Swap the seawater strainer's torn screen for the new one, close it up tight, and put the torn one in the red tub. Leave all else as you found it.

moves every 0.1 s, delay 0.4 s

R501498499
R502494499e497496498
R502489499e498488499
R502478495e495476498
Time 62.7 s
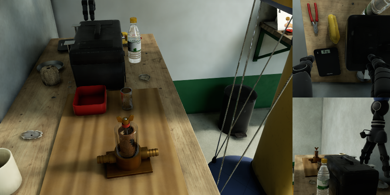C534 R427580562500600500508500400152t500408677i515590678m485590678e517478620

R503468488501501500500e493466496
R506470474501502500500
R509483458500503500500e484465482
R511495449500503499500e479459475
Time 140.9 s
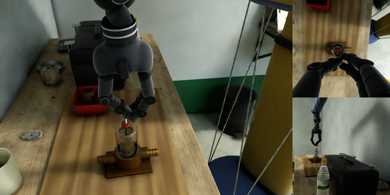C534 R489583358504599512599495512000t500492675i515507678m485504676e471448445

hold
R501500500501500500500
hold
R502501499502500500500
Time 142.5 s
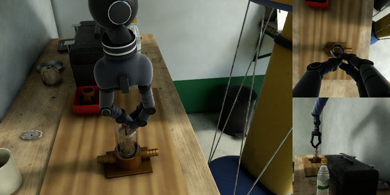C534 R489589358505599515599494512000t500492675i515507678m485504676e473453441

Rt500499500i500501500m500501500
Rt500498500i500502500m500502500
Rt500496500i500503500m500503500
Rt500496500i500504500m500504500
Rt500485500i500515499m500514501
Rt500478501i500524499m500522502
Rt500479501i500523500m500524502
Ri500514500
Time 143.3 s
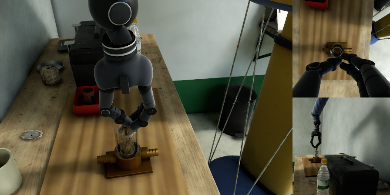C534 R489589358505599514599494512000t500489675i515510678m485506676e473453441

Rm500510500
Rt500498500i500501500m500504500
hold
Rt500499500
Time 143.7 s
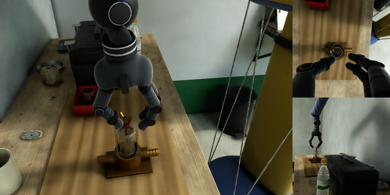C534 R489589358505599515599494512034t500470676i515529677m485525678e473453441

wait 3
R502498503496500502500
R503497506492500503500
R503496509490500503500
R503495510491500503500
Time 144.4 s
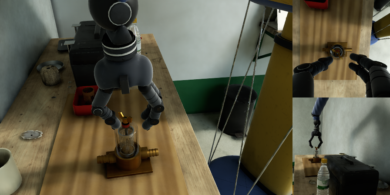C534 R489589358505599515599494512048t500464676i515534678m485534678e473453441

R500497514494497502500
R499498517497495500500e493496520
R504499519499494499500
R511499518500494500500
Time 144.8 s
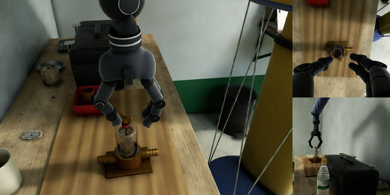C534 R490588361501600504599499512048t500464676i515534678m485534678e468453450

R517500514501493500500
R520499508501493500500t500502500
R521499499500494500500t500503500
R519499492500494500500
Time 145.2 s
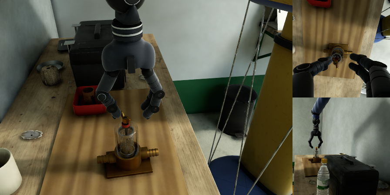C534 R490588368500600499598500520049t500463677i515534678m485534678e465450459

R513499485500494500500t500504499
R507499481500494500500
R499499481500493500500
R491499484500493500500e505499488
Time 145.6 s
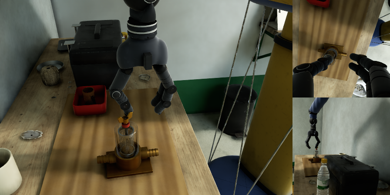C534 R497588370500600500596500529049t500462677i515534678m485534678e465450459

R485499489500493500500t500498501e503497494
R481499495500494500500
R480499504500494500500t500496501
R481499511500494500500t500495501
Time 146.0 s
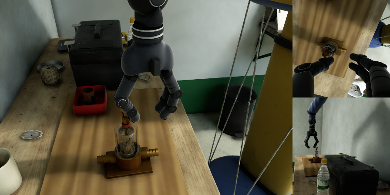C534 R499588363500600500593500538044t500467676i515534678m485534678e467450453

R487499518500494500500t500495501
R494499521500494500500
R502498522500494500500
R510499520500494500500
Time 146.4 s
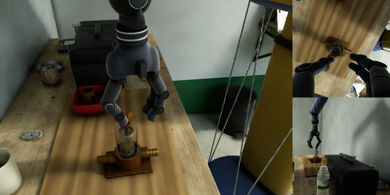C534 R491588362500600500589500546045t500467676i515534678m485534678e468448453

R516499514500494500500t500502500e499496505
R519499507500493500500
R521499499500493500500t500504499
R519499492500494500500
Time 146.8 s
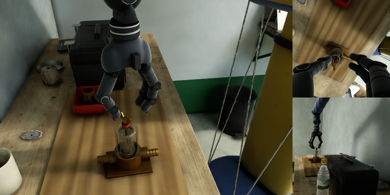C534 R488588370500600500584500553051t500461677i515534678m485534678e465447460

R514499486500494500500t500505499
R508499481500493500500
R499499480500493500500
R491499482500493500500
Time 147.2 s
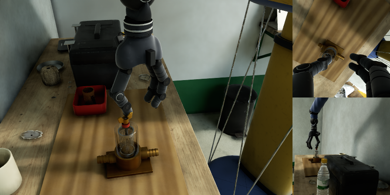C534 R496589373500600500578500562050t500462677i515534678m485534678e465445461

R485499488500493500500t500497500
R481499494500494500500t500496501
R479499502500494500500t500495501
R481499510500494500500e497494510
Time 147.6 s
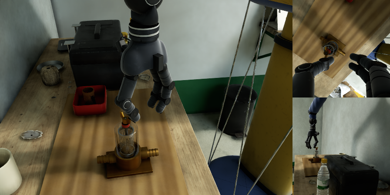C534 R497588366500600500572500569044t500468676i515534678m485534678e467445454

R486499516500494501500t500496500e496494513
R492498520500494501500t500498500e495497515
R501499521500494500500e495497516
R508499520500494500500t500502500
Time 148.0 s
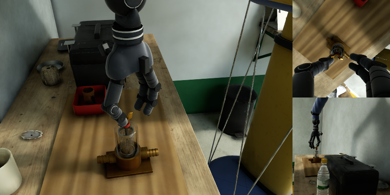C534 R489589365501600500565499576047t500465677i515534678m485534678e468445454

R515499515500494500500t500503500
R518498508500494500500t500504500
R520499499501493500500t500505499
R519499492501493500500
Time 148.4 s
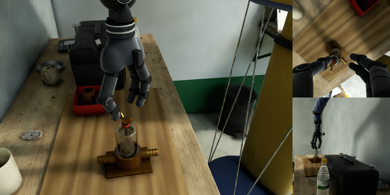C534 R486589373500600500558500582052t500460677i515534678m485534678e466441460

R515499485500493500500t500504499
R509499481500494500500t500501500
R500499480500494500500
R492499482500493500500t500498501
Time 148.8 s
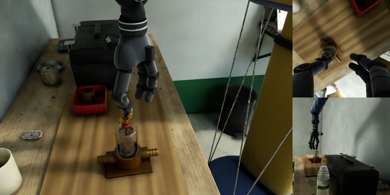C534 R493589376500600500550500587048t500464677i515534678m485534678e466440461

R485499486500493500500t500496501
R481499492500494500500
R479499501500494500500t500495501e499498503
R480499508500494500500t500495501e497496509
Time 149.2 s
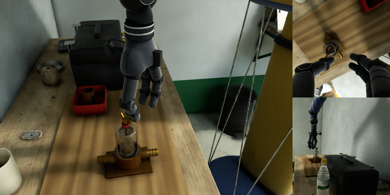C534 R495589370500600500543500590044t500468676i515534678m485534678e468440455

R485499515500494501500e496496512
R490499518500494501500e495497515
R496499512t500501500e496499511
R500499505500499500500e498502504
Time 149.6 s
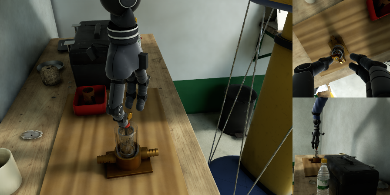C534 R487589366501600500532499595048t500464677i515534678m485534678e469440453

R502499500t500503499e500502499
Rt500504499
R502499501t500505499
R504499508500497500500
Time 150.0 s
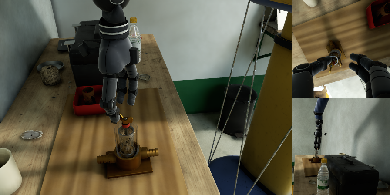C534 R482589372500600500526500597051t500460677i515534678m485534678e467438458

R508499515500495500500t500505499
R513498515500494500500
R518498510500493500500t500505499
R520499500500493500500
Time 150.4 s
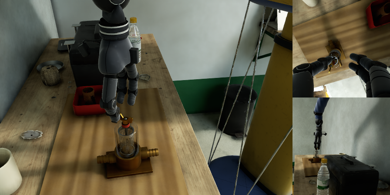C534 R482589372500600500526500597050t500462677i515534678m485534678e467438458

R519499492500494500500
R515499485500494500500
R509499481500493500500t500499500
R500499480501493500500t500497501
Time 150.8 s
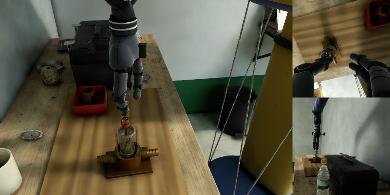C534 R487589378500600500517500599046t500466676i515534678m485534678e467436461

R493499481500494500500t500496501e506499485
R486499485500494500500t500494501e504500490
R481499491500493500500t500494501e502501495
R480499499500493500500t500495501e498503503
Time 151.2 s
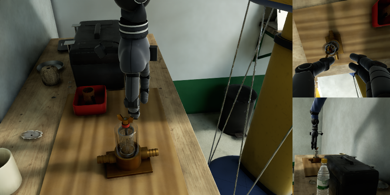C534 R492589372500600500507500600043t500469675i515534678m485534678e469436456

R481499506500494500500t500497501e493507512
R486499510500496501500e491510516
R494500508500497501500e492512513
R505502497t500502500
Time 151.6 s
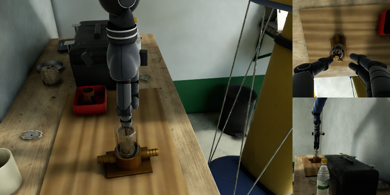C534 R486589366500600500497500600048t500464676i515534678m485534678e471436451

R513505486
R516505481t500503499
R513503484
R507501491
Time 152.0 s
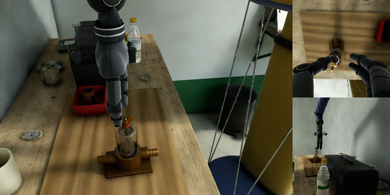C534 R481589369500600500491500600051t500460677i515534678m485534678e468438456

R503500498
hold
hold
Rt500504500i500497500m500496500
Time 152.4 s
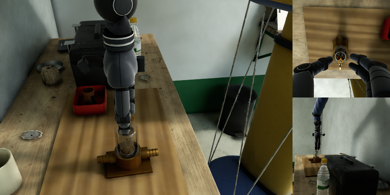C534 R486591363500600501491499600048t500464677i515534678m485534678e470441450

Rt500505500i500496500m500495500
hold
Rt500505500i500496500m500495500
Rt500505500i500496500m500496500
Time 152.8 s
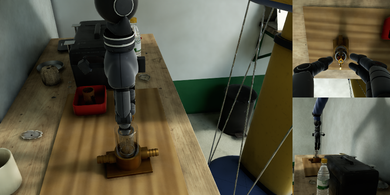C534 R486592363500600500491500600048t500464676i515534678m485534678e470442450

Rm500496500
Rt500505500i500496500m500496500
Rt500505500i500496500m500496500
Rm500496500
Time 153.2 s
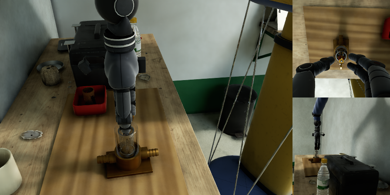C534 R486592363500600500491500600037t500470676i515530678m485528678e470442450

Rt500504500i500496500m500496500
Rt500504500i500496500m500496500
Rt500504500m500496500
Rt500504500i500496500m500496500
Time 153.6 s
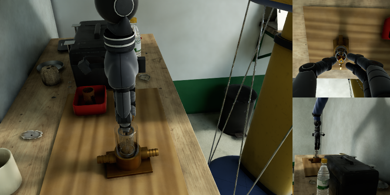C534 R486592363500600500491500600026t500476676i515525678m485524678e470442450

Rt500504500i500496500m500496500
Rt500504500m500496500
Rt500499500i500496500m500496500
Ri500496501m500496500
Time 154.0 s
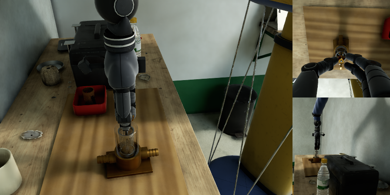C534 R486592363500600500491500600017t500480676i515521677m485519678e470442450

Rm500496501
Ri500496500m500495500
Ri500494500m500495500
Ri500494500m500494500
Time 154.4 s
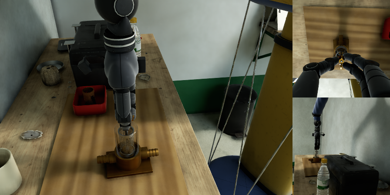C534 R486592363500600500491500600012t500482677i515517678m485515678e470442450

Ri500495500m500499500
R502499499t500505498i500496498m500495498
Rt500517493i500488494m500486493
Rt500528486i500479489m500477488
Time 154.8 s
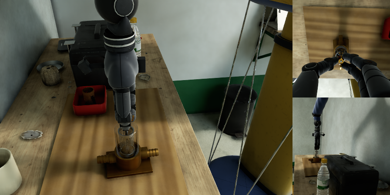C534 R486592363500600500491500600009t500480677i515512678m485511679e470442450

Rt500530484i500477487m500475486
Ri500476488m500475487
R502498499500501500500
R502498499499508500500t500528485i500477488
R501498499499518500500
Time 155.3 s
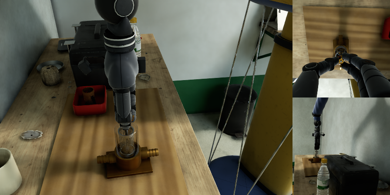C534 R486592363500600500491500600004t500483676i515510678m485509678e470442450

R501498500500533500500
R502498499500545500500e494519507
R502498499500550500500
R502498500500551500500
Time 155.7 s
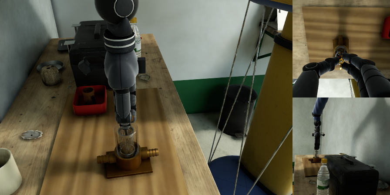C534 R486592363500600500496500600003t500484675i515509678m485509678e470442450

R502498500500551501500
R502498500500551501500e495521508
R502498500500550500500
R502498500500550500500
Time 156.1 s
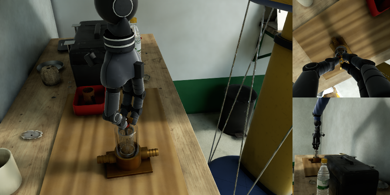C534 R486592363500600500552500586003t500484675i515509677m485509678e467449454

R502498500501551500500e497520505
R501498500501551501500
R502498500501550501500
R502498500500549501500i500480489m500472485e498517504
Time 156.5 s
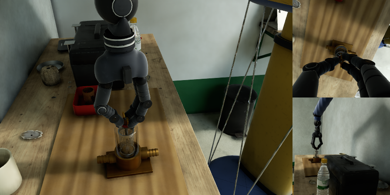C534 R486592363500600500593500536003t500484675i515509677m485509678e464458458

R501499500500543500500i500483491e499505501
R501499500501535500500
R501499500501530500500i500485492m500468483e501496496
R501499499501529501500i500487493m500466482e502488493
